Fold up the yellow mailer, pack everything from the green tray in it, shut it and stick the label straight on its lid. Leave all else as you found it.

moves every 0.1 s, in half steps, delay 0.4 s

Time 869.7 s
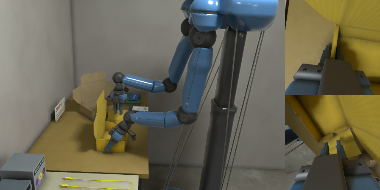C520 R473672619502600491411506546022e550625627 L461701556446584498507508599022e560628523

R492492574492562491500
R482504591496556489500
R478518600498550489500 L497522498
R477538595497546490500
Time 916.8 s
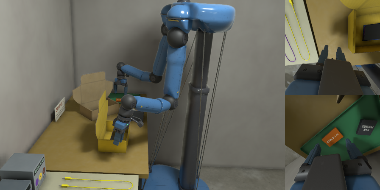C520 R465688749500600500412500548084e534637709 L478677535478597500533508594029e548639588

R500512503500560500497
R500512503500560500500
R500516500500556500497
R500532500500534500500
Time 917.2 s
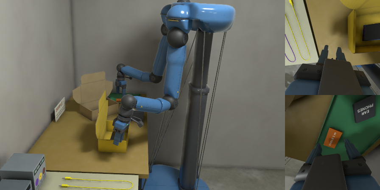C520 R466691749500600500443500582078e534637709 L478677535478597500533508594029e548639588

R500546500500512500497
R500540500
R500526500502500501497
R500512500
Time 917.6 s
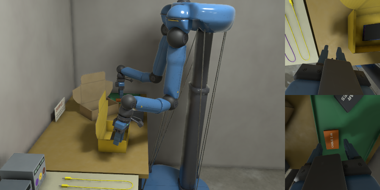C520 R466695750500600500485500599072e534637709 L478677535478597500533508594029e548639588

R501504498500498500497
hold
R500500500500500500497
hold
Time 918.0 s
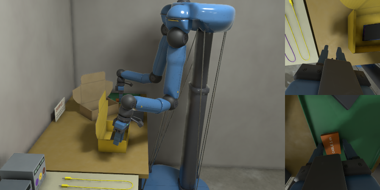C520 R465703750500600500491500600066e534637709 L478677535478597500533508594029e548639588

R500500500500500500497
hold
R500500500500500500497
hold
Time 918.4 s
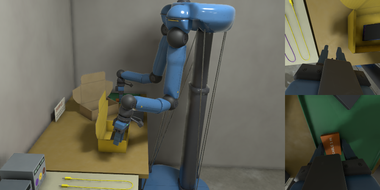C520 R466704750500600500490500600060e534637709 L478677535478597500533508594029e548639588

R502498501500500500497
hold
R500500500500500500497
hold
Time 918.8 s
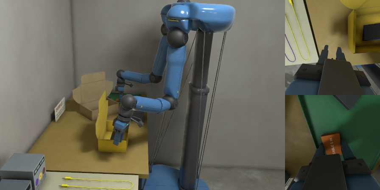C520 R466704750500600500490500600054e534637709 L478677535478597500533508594029e548639588

hold
hold
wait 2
R502498501
hold
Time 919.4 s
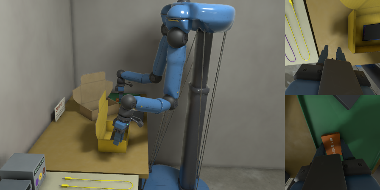C520 R466704750500600500490500600051e534637709 L478677535478597500533508594029e548639588

hold
R500452500
R501406496
R504398478500494500500
R506412455500486500500
R508444426498478499500
R508476402498470499500
R511492391500466500500
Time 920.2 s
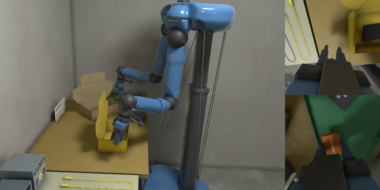C520 R466691749500600501490499599051e535637708 L478677535478597500533508594029e548639588

R512496390500466500500
R511496391498466499500
R511496391498466499500
R511496391498468499500
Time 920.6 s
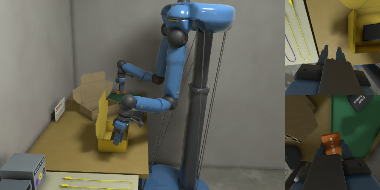C520 R467681734500600500474500597051e540638704 L478677535478597500533508594029e548639588

R511496388498468499500
R511496388497466500500
R511498391499466502500
R511498391500466500500
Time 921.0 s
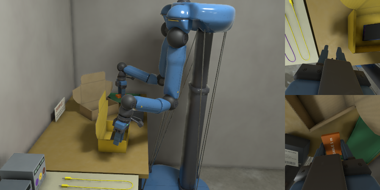C520 R470680710500600501450499587051e547639699 L478677535478597500533508594029e548639588

R510496390498466499500
R510496390498466499500
R510496390497468500500
R510496390497468500500
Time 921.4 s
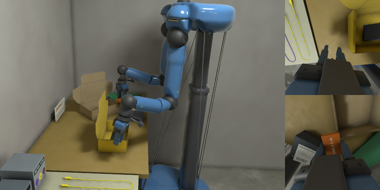C520 R473679686500600501430499572051e550639699 L478677535478597500533508594029e548639588

R508498389498468499500
R505498389498468499500
R502498390498470499500
R498500389498472499500
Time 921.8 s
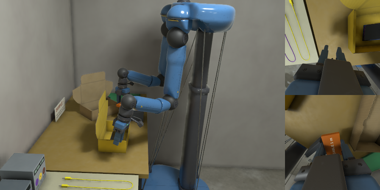C520 R475679662500600501415499552051e545639696 L478677535478597500533508594029e548639588

R494502388499474502500
R491504388499478502500
R485506389498480499500
R484506391498480499500
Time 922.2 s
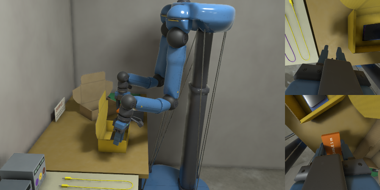C520 R477678638500600501405500530051e537637687 L478677535478597500533508594029e548639588

R485506399497482500500
R489502437499490502500
R496498479
hold
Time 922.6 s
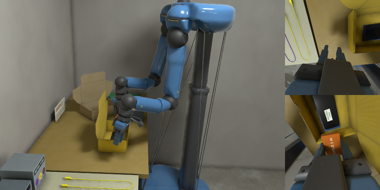C520 R475680614500600501401500513051e527632672 L478677535478597500533508594029e548639588

hold
hold
hold
hold
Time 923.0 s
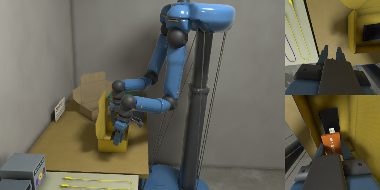C520 R473680599500600501400500505051e522626662 L478677535478597500533508594029e548639588

R498502499
hold
hold
hold
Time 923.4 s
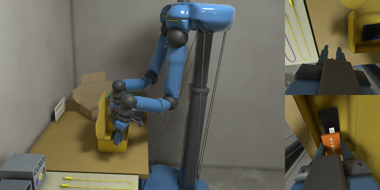C520 R473680600500600500400500505051e522626662 L478677535478597500533508594029e548639588

R500540500
R500580500
R502580501
R500560500
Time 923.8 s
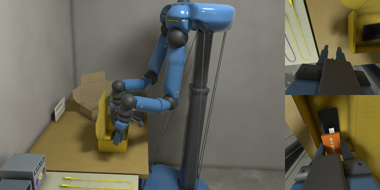C520 R473681600500600501400500505051e522626662 L478677535478597500533508594029e548639588

R500542500
R502528501498500499513
R502514501
hold
